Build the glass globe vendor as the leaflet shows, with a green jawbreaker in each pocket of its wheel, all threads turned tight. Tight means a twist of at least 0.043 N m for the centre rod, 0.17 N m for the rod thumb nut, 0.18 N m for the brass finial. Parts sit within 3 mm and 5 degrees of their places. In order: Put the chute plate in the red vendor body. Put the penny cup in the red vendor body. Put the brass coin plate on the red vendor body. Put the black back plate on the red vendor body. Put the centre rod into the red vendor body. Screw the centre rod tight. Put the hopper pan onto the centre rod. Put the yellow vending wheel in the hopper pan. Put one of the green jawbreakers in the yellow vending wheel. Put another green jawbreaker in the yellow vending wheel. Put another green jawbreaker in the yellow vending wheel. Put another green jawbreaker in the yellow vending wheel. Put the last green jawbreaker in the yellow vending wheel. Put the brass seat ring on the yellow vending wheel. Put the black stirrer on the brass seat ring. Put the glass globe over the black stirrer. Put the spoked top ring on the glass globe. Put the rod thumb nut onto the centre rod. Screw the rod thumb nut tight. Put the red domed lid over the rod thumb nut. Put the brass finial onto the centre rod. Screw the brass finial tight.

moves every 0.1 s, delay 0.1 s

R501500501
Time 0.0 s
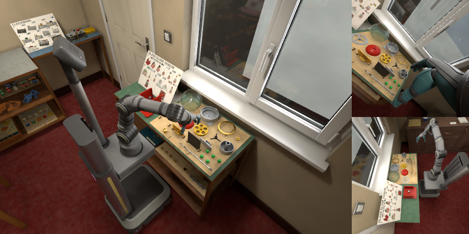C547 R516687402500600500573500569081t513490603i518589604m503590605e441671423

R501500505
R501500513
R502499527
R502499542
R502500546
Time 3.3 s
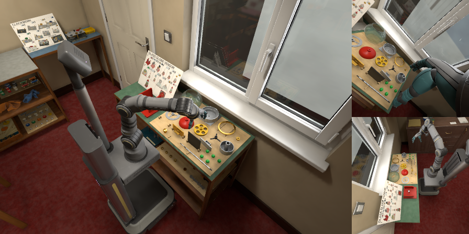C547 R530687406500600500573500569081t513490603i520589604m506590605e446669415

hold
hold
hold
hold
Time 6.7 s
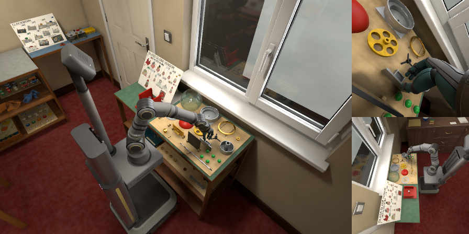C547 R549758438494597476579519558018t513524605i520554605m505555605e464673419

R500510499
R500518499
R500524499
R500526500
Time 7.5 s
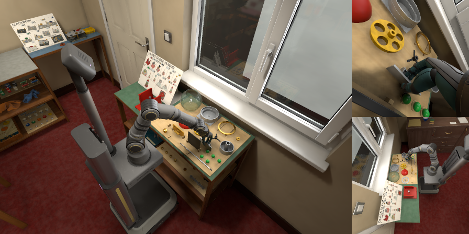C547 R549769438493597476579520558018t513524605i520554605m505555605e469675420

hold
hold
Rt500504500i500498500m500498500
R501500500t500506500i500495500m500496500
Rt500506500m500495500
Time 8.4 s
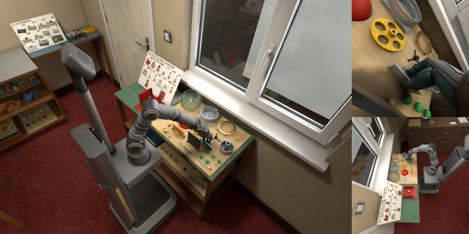C547 R549770437494597476579519558003t513532605i520548606m506548605e469675420

R500497500t500506498i500498499m500499499
R500493500t501514496i499497498m500498498
R500486500t502520493i499495497m499496497
R500480500i498493497m499493496
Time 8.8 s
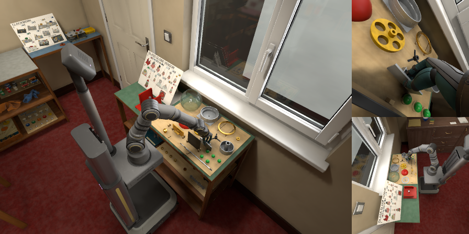C547 R549769437494597476579519558001t513534604i520547605m506547605e468675419

R500479500i498491497m499492496
R500482500t501514494i498491496
R501488500
hold
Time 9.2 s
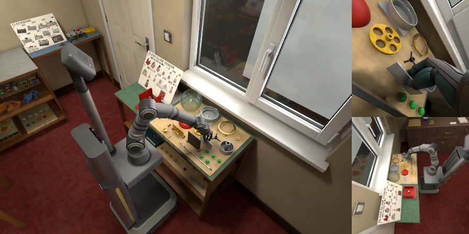C547 R549763437494597476579519558000t513535604i520547605m505548605e465673419

hold
hold
R500499500
hold
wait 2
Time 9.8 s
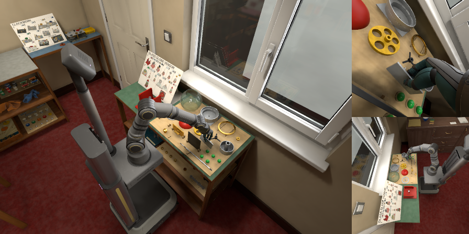C547 R549762437494597476579519558000t513535604i520547605m505548605e465673419

R502498504500498501500
R504497510500495501500
R506494522500489501500
R505491535500482500500
R499488547500475500500
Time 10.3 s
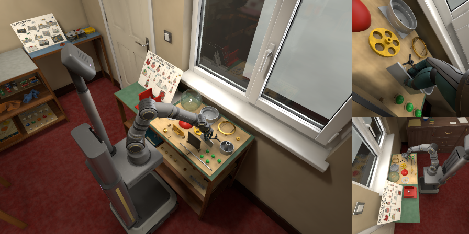C547 R550761441494597476575520563000t513535604i520547605m505548605e467674420

R491487554500470500500
R483488556500467501500
R477489555500464501500
R472490553500463501500
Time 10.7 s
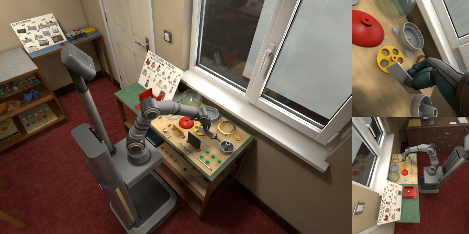C547 R547757458502597475551521584000t513535604i520547605m505548605e468675422

R469491549500463501500
R467491546501463501500
R466491542501463501500
R465492539501463501500t502514495i498491497m499491496
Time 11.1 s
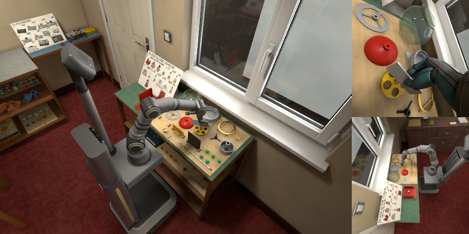C547 R538754474511597477513521597000t513535604i520547605m505548605e468675423

R464492537500463501500
R463491535500463501500
R463490534500463501500
R462490532500463501500
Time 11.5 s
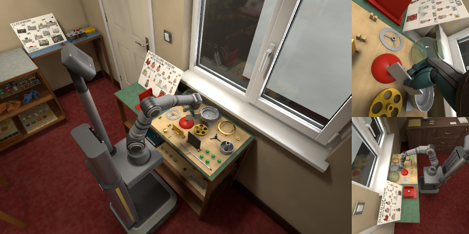C547 R527751486519597484473521594000t513534604i520546605m504547605e469676425

R461490530500463501500
R460489528500463501500
R459488527500463501500
R459487526500463501500
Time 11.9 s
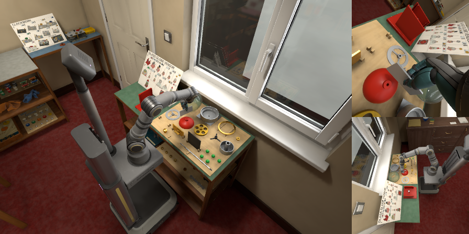C547 R514748496523597492438521575000t513534604i520546605m504547605e470676428

R457487525500463502500
R457487524500463502500
R455486523500464502500
R454486523500464501500
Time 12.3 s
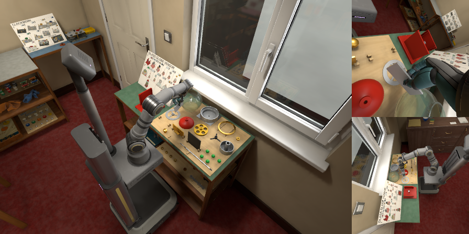C547 R501744504523597502413520544000t513534604i520546605m504547605e471678432

R452485522500463501500
R450485520500463501500
R447484519500463501500
R445484518500463501500
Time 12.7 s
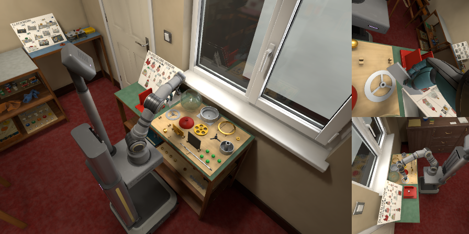C547 R485739512520597510402519506000t513534604i520546605m504547605e471680438

R442485517500463501500
R438486517500463501500
R434488516500464501500
R433492516500465501500
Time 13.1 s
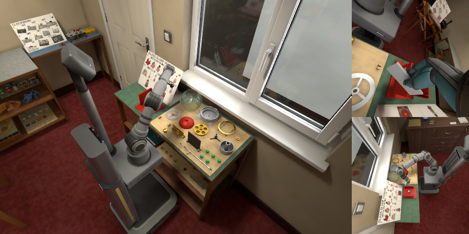C547 R466735518513598517408519466000t513534604i520546605m504547605e469683446

R435498515500468501500i497490496m500492495
R446506513500474501500
R460511510500481501500
R476513506
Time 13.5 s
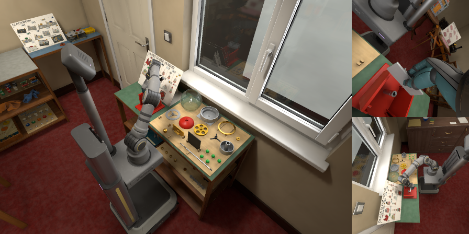C547 R447735523506598520424518438000t513534605i519546605m505546604e465687455

R489511502
R496508500500498500500
hold
hold
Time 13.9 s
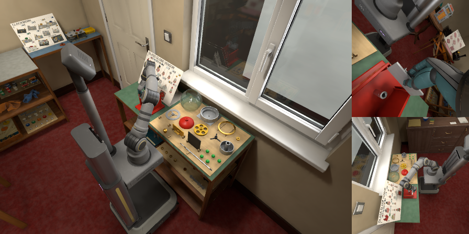C547 R442738524505598521428518433000t513534605i519546605m505546604e465688457

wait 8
R501498499
hold
hold
hold
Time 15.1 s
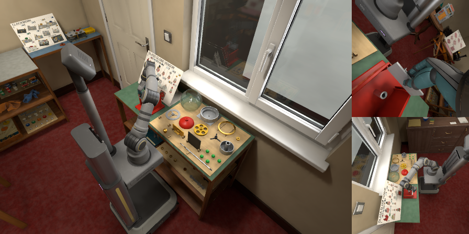C547 R442738524505598521428518433000t513534605i519546605m505546604e465688456

hold
R500499499499500501500
R500499498498500502500
R500499498496499504500t501515494m500493497
R500500498494499506500
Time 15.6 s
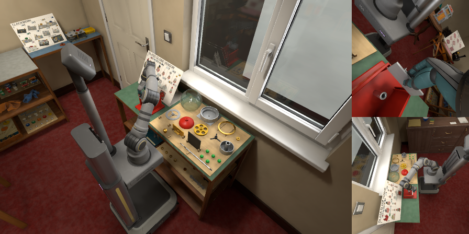C547 R442738524503598519428515432000t513534605i519546605m505546604e465689457

R500500498492498507500
R500500498492498507500
R500500498493499505500
R500499498495499504500
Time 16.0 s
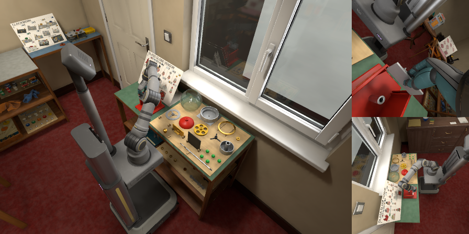C547 R441739523496599511429504430000t512534604i519546605m505547605e466693461

hold
hold
hold
hold
hold
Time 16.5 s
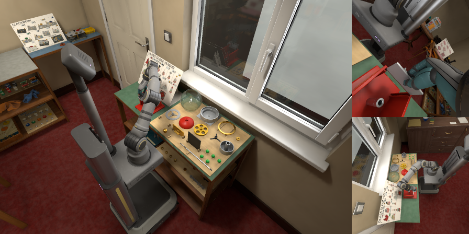C547 R441738523494599508429501430000t512534604i519546605m505547605e466694462

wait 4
R501499500498501499500
R501498500497502499500
R501498501496503498500
R501498501496504498500
R501501500
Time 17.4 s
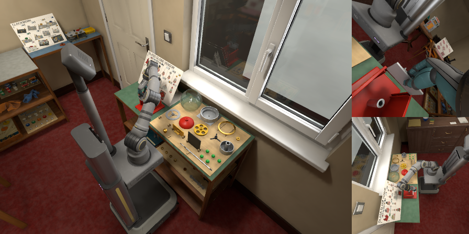C547 R441738523496600505427500431000t512534604i519546605m505547605e465695463

R500505500
R500507501
R500507501500500501500
R501507500503500503500
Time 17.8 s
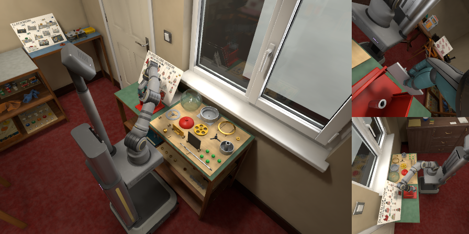C547 R441740523496600503426499432000t512534604i519546605m505547605e465696464

R502507498506500506500
R502506497506500505500
hold
R501501499
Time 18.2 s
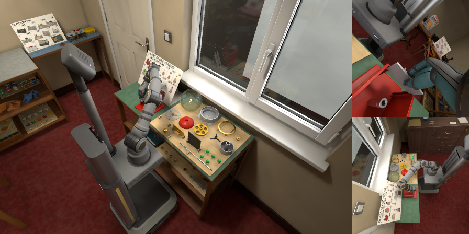C547 R441742523492599508426499432000t512534604i519546605m505547605e468694461

hold
hold
R501503499500500501500
R501508499
R501519499501500501500
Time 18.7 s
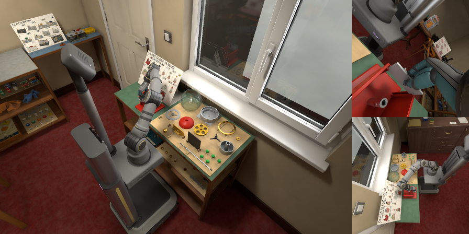C547 R441743523491599509426499432000t512534604i519546605m505547605e468694461

R501530500
R501542500
R501550500
R501549499
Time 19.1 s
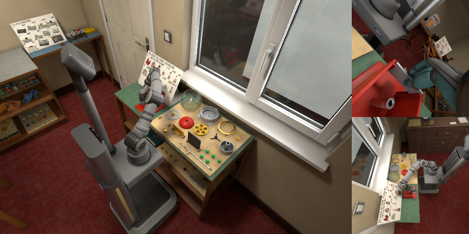C547 R442753523490599510426499433000t512534604i519546605m505547605e470697462

R501542499
R501530499
R500518499t501514495i499491496m499492495
R500509500
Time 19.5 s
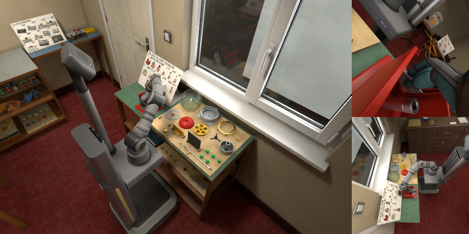C547 R442766523490599510426499432000t512534604i519546605m505547605e472700463

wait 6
Rt501507497i499495498m500496498
Rt500501500i500499500m500499500
Rt500499500i500501500m500501500
Rt500499500i500502500m500502500
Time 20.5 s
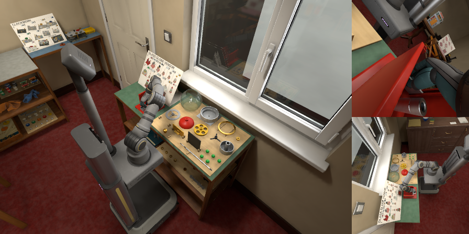C547 R441767523490599510426499432002t512532605i519547605m504547605e472700463

Rt500498500i500502500m500502500
Rt500497500i500503500m500503500
Rt500493500i500506500m500506500
Ri500504500
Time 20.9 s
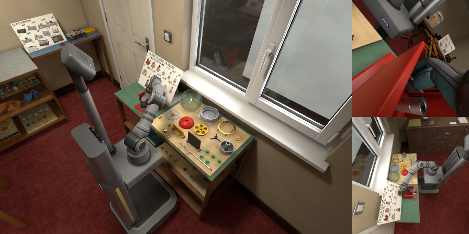C547 R441767523490599510426499432009t512529605i519551605m504551605e472700464

Rm501502501
Rt501498500
hold
Ri501501500
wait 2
R501494499
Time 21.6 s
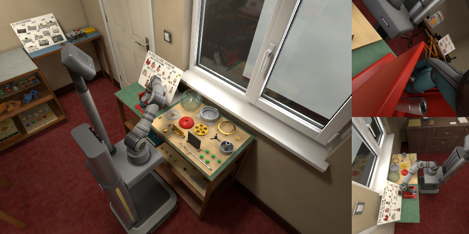C547 R441767523490599510426499432016t513525605i520554605m505553606e472700464

R501488499m500501500
R500476498500501500500
R499465498500503501500t500498500i500502500m500502500
R500456495500507501500t500493500i500507500m500508500
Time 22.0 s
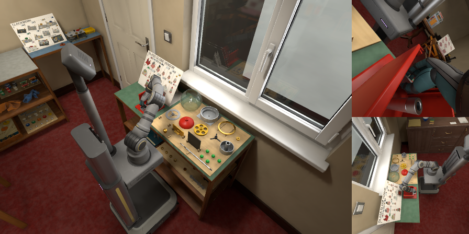C547 R441761523490599510426499433017t513524605i520554605m505554606e471698462

R505453493500511501500t500488500i500512500m500512500
R516454490500516501500
R528457488500520502500
R544463486499526503500
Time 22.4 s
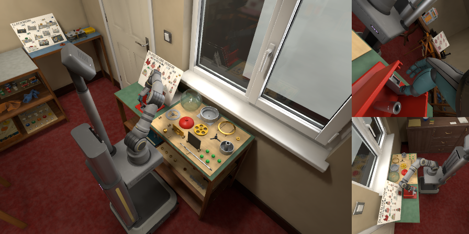C547 R444749521491599511418499443038t513514605i520565605m505565606e472690454

R557468484499530503500
R568476482499533503500
R574482481500535503500
R576488480500536504500
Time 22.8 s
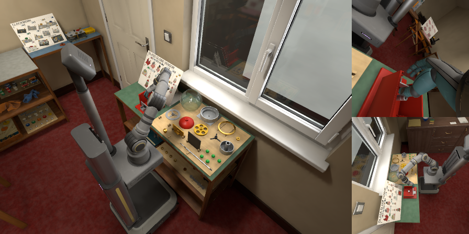C547 R461739516492599514404496472041t513513605i520566605m505566606e475684442

R575492481500537504500
R572496481499537504500
R569498481499537503500
R565500481499537503500
